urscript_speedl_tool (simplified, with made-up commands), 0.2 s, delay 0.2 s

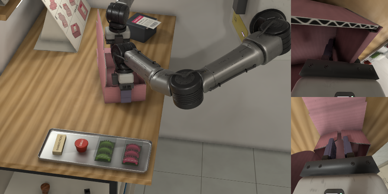R -64 1047 1679, -1 100 0, 98 1 20, 24. L -21 1100 1440, 5 95 -29, 18 -30 -94, 34. Base. Camera 1123, 3 60 80, 100 -5 0

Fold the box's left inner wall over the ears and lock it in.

right: speedl(in_tool([0.000, 0.000, 0.000, 0.00, 0.00, 0.00]), a=5)
right: rq_move(186)
left: speedl(in_tool([0.002, 0.003, 0.002, 0.00, 0.00, 0.00]), a=5)
left: rq_move(189)
set_base([0.000, 0.000, 0.00])
